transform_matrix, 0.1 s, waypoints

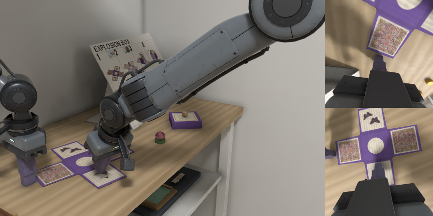R 243 -27 19, 39 32 -86, 64 -77 0, 0. L 202 131 12, 0 4 -100, -62 -78 -3, 0. Base. Camera -436 -154 410, 94 -4 -33, -4 -100 0
right matrix: 0.664 0.640 0.386 0.243 0.553 -0.768 0.322 -0.027 0.503 -0.001 -0.864 0.019; gripper: 0.000
left matrix: 0.781 -0.624 0.005 0.202 -0.624 -0.781 0.036 0.131 -0.019 -0.032 -0.999 0.012; gripper: 0.000
base: 0.000 0.000 0.000

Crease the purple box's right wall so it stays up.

right matrix: 0.665 0.640 0.384 0.243 0.555 -0.768 0.320 -0.028 0.500 0.000 -0.866 0.014
left matrix: 0.782 -0.623 0.007 0.206 -0.623 -0.782 0.031 0.126 -0.014 -0.028 -1.000 0.011
base: 0.000 0.000 0.001
